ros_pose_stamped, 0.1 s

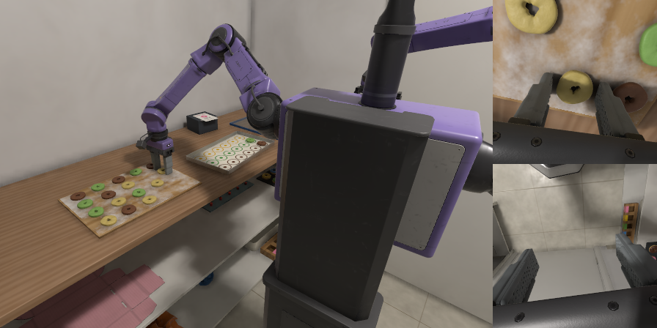R 355 55 267, 0 0 -100, 0 100 0, 94. L 54 683 22, 0 0 -100, -1 100 0, 53. Base. Camera -547 -98 534, 74 50 -46, 57 -82 2
right_pose: {position: {x: 0.3547, y: 0.0555, z: 0.2669}, orientation: {x: 0.000, y: 1.000, z: 0.000, w: 0.000}}
right_gripper: {position: 0.0940}
left_pose: {position: {x: 0.0544, y: 0.6826, z: 0.0222}, orientation: {x: -0.003, y: 1.000, z: 0.000, w: 0.001}}
left_gripper: {position: 0.0526}
base: {forward: 0.0000, left: 0.0000, turn_left: 0.000}

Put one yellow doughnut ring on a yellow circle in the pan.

right_pose: {position: {x: 0.3547, y: 0.0557, z: 0.2669}, orientation: {x: 0.000, y: 1.000, z: 0.000, w: 0.000}}
left_pose: {position: {x: 0.0544, y: 0.6829, z: 0.0209}, orientation: {x: -0.003, y: 1.000, z: 0.000, w: 0.002}}
left_gripper: {position: 0.0355}
